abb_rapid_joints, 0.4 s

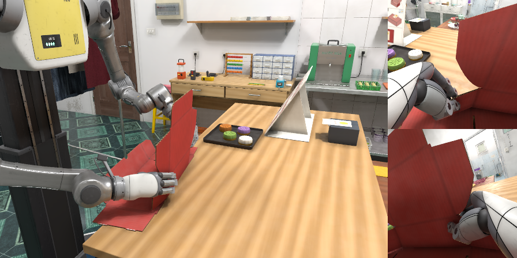R joints 11 36 -54 91 23 9 69, 537 -73 902, 7 89 -46, 97 6 25, 0, tips 21 60 128, 24 73 135, 7 69 135, -12 65 131. L joints -8 26 -34 117 -8 -56 91, 489 180 906, 23 -53 -81, -84 -53 10, 0, tips 17 -43 134, 24 -56 135, 6 -56 134, -12 -54 132. Torso joints 915. Base. Camera 943 -759 1366, -38 85 -35, 91 41 -1
T_ROB_R: MoveAbsJ [10.5,35.9,-54.0,91.0,22.6,8.6,68.9], vmax, fine, tool0;
T_ROB_R: g_MoveTo 0.0;
T_ROB_R: Set_thumb [20.7,60.2,127.6];
T_ROB_R: Set_index [24.5,73.4,135.1];
T_ROB_R: Set_middle [6.7,68.6,134.5];
T_ROB_R: Set_ring [-11.6,64.5,130.7];
T_ROB_L: MoveAbsJ [-7.9,26.5,-34.5,116.6,-7.8,-56.3,91.1], vmax, fine, tool0;
T_ROB_L: g_MoveTo 0.0;
T_ROB_L: Set_thumb [17.3,-43.1,133.8];
T_ROB_L: Set_index [23.8,-56.5,135.5];
T_ROB_L: Set_middle [6.0,-56.0,134.3];
T_ROB_L: Set_ring [-11.9,-54.0,131.6];
Set_torso [914.6];
Set_base [0.0,0.0,0.0];

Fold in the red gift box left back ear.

T_ROB_R: MoveAbsJ [10.2,35.6,-53.9,90.3,22.8,8.4,68.8], vmax, fine, tool0;
T_ROB_R: Set_thumb [21.6,74.9,118.7];
T_ROB_R: Set_index [22.4,53.2,128.3];
T_ROB_R: Set_middle [5.9,59.1,130.8];
T_ROB_R: Set_ring [-11.4,61.6,129.7];
T_ROB_L: MoveAbsJ [-11.7,12.2,-35.3,114.6,-29.2,-67.7,101.9], vmax, fine, tool0;
T_ROB_L: Set_thumb [21.2,-76.3,116.2];
T_ROB_L: Set_index [20.7,-36.6,125.8];
T_ROB_L: Set_middle [5.7,-48.3,130.3];
T_ROB_L: Set_ring [-11.2,-47.4,128.5];
Set_torso [913.5];
